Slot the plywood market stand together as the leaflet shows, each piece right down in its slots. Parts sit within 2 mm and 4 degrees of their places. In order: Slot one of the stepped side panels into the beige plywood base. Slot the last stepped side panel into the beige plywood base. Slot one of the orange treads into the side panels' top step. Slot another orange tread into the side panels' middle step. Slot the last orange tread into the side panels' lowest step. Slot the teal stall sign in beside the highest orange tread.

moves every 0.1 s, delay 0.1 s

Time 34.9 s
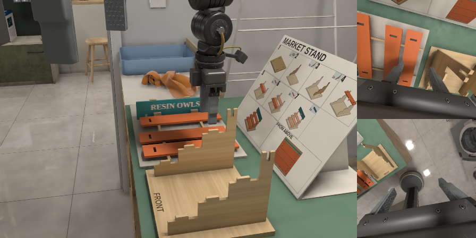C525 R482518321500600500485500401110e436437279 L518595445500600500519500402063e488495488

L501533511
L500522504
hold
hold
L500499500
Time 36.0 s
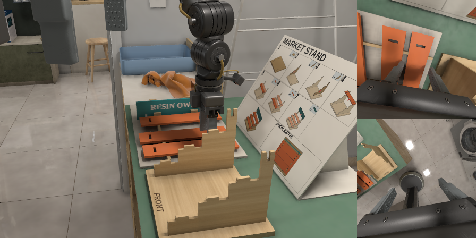C525 R482518321500600500485500401110e436436279 L518609448500600500519500402063e488504488

L500517500
L499514500
L500508500
hold
hold
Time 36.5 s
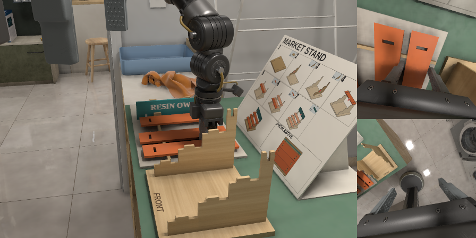C525 R482518321500600500485500401110e436436279 L519615448500600500519500402063e488508486

L499500500500500500481
hold
hold
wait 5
L500491500500497500500
L500483499500494500500
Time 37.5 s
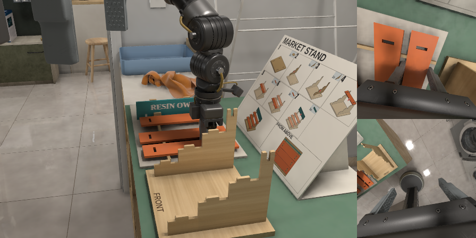C525 R482518321500600500485500401110e436436279 L518615448500600500519500402055e488507487

L498477498500488500500
L494477496500483501500
L492474494500480501500
L490470492500479501500e500482504
L488466490500479500500
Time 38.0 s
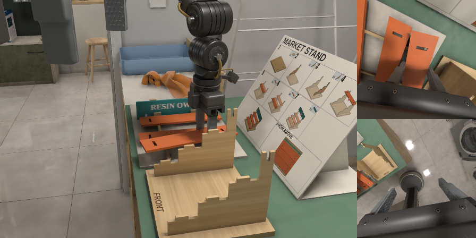C525 R482518321500600500485500401110e436436279 L516604447500600500542500409055e487501490

L486463488500479500500
L486464486500480500500
L488465484500479501500
L491470483500479501500
L494474481500479501500e504481486
